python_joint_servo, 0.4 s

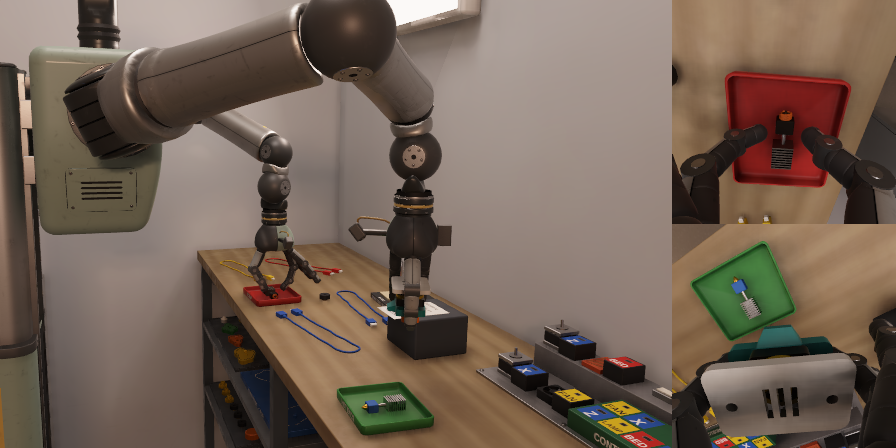R joints 114 52 -119 114 -75 10 84, 484 -284 145, 0 1 -100, 41 91 1, 72, tips 0 -48 145, 23 79 145, 0 42 147, -23 78 145. L joints 102 58 -122 120 -67 -6 152, 423 300 38, 0 0 -100, -100 -5 0, 29, tips 0 24 145, 23 -100 131, 0 -22 146, -23 -101 131. Torso joints 770. Base. Camera 51 -1132 431, 34 93 -16, 94 -34 2
right.servo_j([1.996, 0.904, -2.072, 1.981, -1.311, 0.174, 1.463])
right.gripper.move(0.072)
right.move_thumb(0.000, -0.048, 0.145)
right.move_index(0.023, 0.079, 0.145)
right.move_middle(0.000, 0.042, 0.147)
right.move_ring(-0.023, 0.078, 0.145)
left.servo_j([1.772, 1.015, -2.133, 2.097, -1.174, -0.101, 2.655])
left.gripper.move(0.029)
left.move_thumb(0.000, 0.024, 0.145)
left.move_index(0.023, -0.100, 0.131)
left.move_middle(0.000, -0.022, 0.146)
left.move_ring(-0.023, -0.101, 0.131)
torso.move(0.770)
base.move(0.000, 0.000, 0.000)

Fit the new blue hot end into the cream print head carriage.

right.servo_j([2.001, 0.905, -2.070, 1.982, -1.316, 0.179, 1.463])
right.gripper.move(0.058)
right.move_thumb(0.000, -0.037, 0.144)
right.move_index(0.023, 0.078, 0.145)
right.move_middle(0.000, 0.023, 0.144)
right.move_ring(-0.023, 0.078, 0.144)
left.servo_j([1.953, 1.047, -2.082, 2.184, -1.314, 0.051, 2.701])
left.move_thumb(0.000, 0.025, 0.145)
left.move_index(0.023, -0.102, 0.129)
left.move_ring(-0.023, -0.104, 0.128)
torso.move(0.768)
base.move(0.000, 0.000, -0.001)
